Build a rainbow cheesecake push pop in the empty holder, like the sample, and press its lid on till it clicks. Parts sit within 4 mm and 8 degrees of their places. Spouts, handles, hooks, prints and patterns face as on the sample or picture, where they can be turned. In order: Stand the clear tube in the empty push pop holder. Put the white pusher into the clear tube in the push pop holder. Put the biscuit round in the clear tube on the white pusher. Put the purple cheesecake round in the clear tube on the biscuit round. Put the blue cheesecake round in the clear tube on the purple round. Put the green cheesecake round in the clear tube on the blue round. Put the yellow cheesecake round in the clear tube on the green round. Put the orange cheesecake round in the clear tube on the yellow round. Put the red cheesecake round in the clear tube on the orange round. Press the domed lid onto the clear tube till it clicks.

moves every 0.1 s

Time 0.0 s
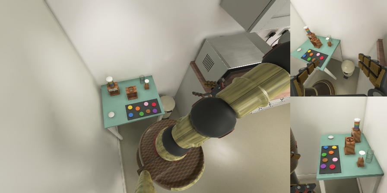C562 R605689368446562556577510563132e596556301

R499498499500500500460
R496499501500500500460
R491501504500499499460
R481504510
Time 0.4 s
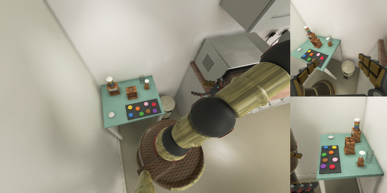C562 R602689370446563556576510564130e595556302

R471508518499498498500
R462511524499497497460
R458512527499496497460
R457512527499496497460
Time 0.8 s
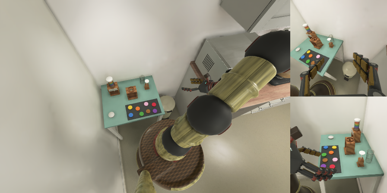C562 R586695381445566552574508567098e589557310

R457512526499496496500
R457511526499496496500
R457511526499496496500
R457511527499495496500
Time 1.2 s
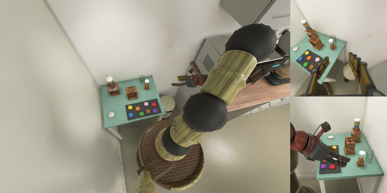C562 R568701392446570546569506572072e580559320

R457511527499495496500
R457511527499495496500
R457511527499495496500
R457511527499495496500
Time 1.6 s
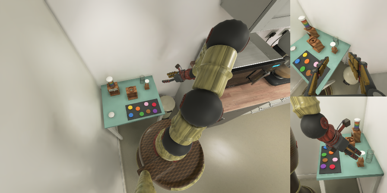C562 R550706404447575540564503577072e569562330

R457511527499495496500
R457511527499495496500
R457512527499495496500
R458513527499496496500
